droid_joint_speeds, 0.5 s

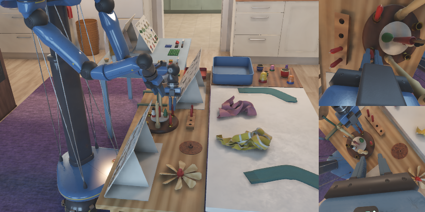R joints -21 42 69 25 -102 115, 614 91 269, -4 43 -90, 100 7 0, 35. L joints 15 13 85 16 -92 -69, 538 272 78, 17 -25 -95, -83 -56 0, 13. Torso joints 702. Base. Camera 1662 -981 999, -62 63 -47, 73 69 -4

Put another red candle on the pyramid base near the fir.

[0.00, 0.00, 0.00, 0.00, 0.00, 0.00, 0.62, 0.00, 0.00, -0.05, 0.00, 0.04, -0.01, 0.64, 0.000, 0.000, 0.000, 0.000]
